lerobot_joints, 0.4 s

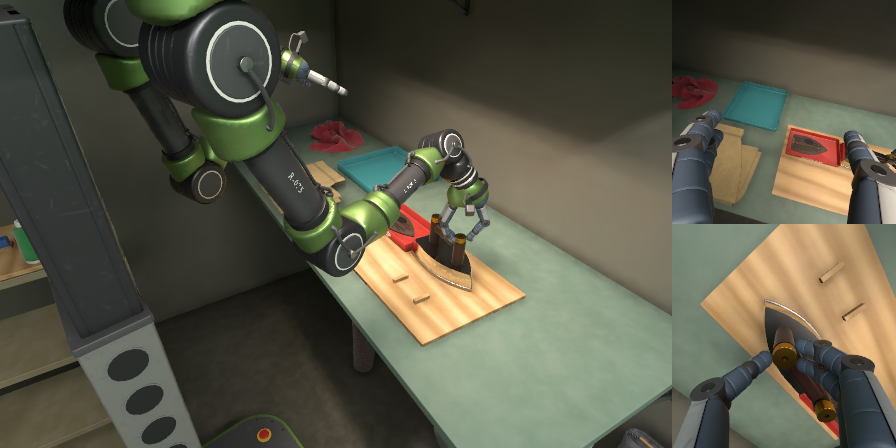R joints -8 20 87 -30 -80 -132, 628 -201 1043, -1 0 -100, -74 68 1, 24, tips 0 -21 145, 12 20 147, -12 20 146. L joints 14 9 142 52 -100 90, 549 223 1334, 82 0 -58, 0 -100 1, 126, tips 0 75 145, 12 -74 147, -12 -74 147. Torso joints 804. Base. Camera -109 -708 1646, 49 68 -55, 79 -61 -4
{"right_j1.pos": -7.7, "right_j2.pos": 19.7, "right_j3.pos": 87.1, "right_j4.pos": -29.8, "right_j5.pos": -80.4, "right_j6.pos": -131.7, "right_grip.pos": 19, "right_thumb_x.pos": 0.0, "right_thumb_y.pos": -21.0, "right_thumb_z.pos": 144.9, "right_index_x.pos": 11.5, "right_index_y.pos": 20.1, "right_index_z.pos": 146.6, "right_middle_x.pos": -11.5, "right_middle_y.pos": 19.8, "right_middle_z.pos": 146.3, "left_j1.pos": 14.4, "left_j2.pos": 8.8, "left_j3.pos": 142.4, "left_j4.pos": 52.3, "left_j5.pos": -99.6, "left_j6.pos": 89.6, "left_grip.pos": 100, "left_thumb_x.pos": 0.0, "left_thumb_y.pos": 75.2, "left_thumb_z.pos": 145.4, "left_index_x.pos": 11.5, "left_index_y.pos": -74.1, "left_index_z.pos": 146.5, "left_middle_x.pos": -11.5, "left_middle_y.pos": -74.1, "left_middle_z.pos": 146.5, "t1.pos": 803.8, "forward.pos": 0.0, "left.pos": 0.0, "turn_left.pos": 0.0}

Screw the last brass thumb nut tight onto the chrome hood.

{"right_j1.pos": -3.8, "right_j2.pos": 16.3, "right_j3.pos": 91.9, "right_j4.pos": -9.3, "right_j5.pos": -69.2, "right_j6.pos": -166.1, "right_grip.pos": 12, "right_thumb_x.pos": 0.0, "right_thumb_y.pos": -14.4, "right_thumb_z.pos": 143.2, "right_index_x.pos": 11.5, "right_index_y.pos": 14.4, "right_index_z.pos": 144.9, "right_middle_x.pos": -11.5, "right_middle_y.pos": 15.0, "right_middle_z.pos": 145.4, "left_j1.pos": 14.4, "left_j2.pos": 8.8, "left_j3.pos": 142.4, "left_j4.pos": 52.3, "left_j5.pos": -99.6, "left_j6.pos": 89.6, "left_grip.pos": 100, "left_thumb_x.pos": 0.0, "left_thumb_y.pos": 75.2, "left_thumb_z.pos": 145.4, "left_index_x.pos": 11.5, "left_index_y.pos": -74.1, "left_index_z.pos": 146.5, "left_middle_x.pos": -11.5, "left_middle_y.pos": -74.1, "left_middle_z.pos": 146.5, "t1.pos": 803.8, "forward.pos": 0.2, "left.pos": 0.0, "turn_left.pos": 0.0}
